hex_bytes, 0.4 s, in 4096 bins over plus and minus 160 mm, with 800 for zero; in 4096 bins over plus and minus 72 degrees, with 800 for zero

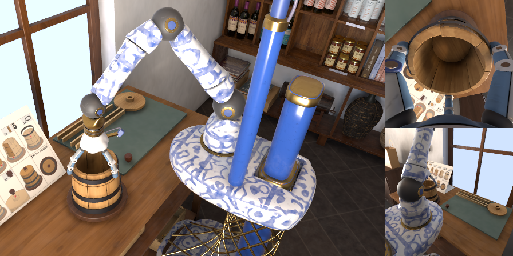R -243 871 890, -5 100 5, 3 5 -100, 142, tips 0 -85 144, 73 42 144, -73 42 144. Base. Camera 1049, 6 61 79, 99 -10 0

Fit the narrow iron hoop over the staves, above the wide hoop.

80C7F384A7FB8C1802075800800800800800800800800800800800800
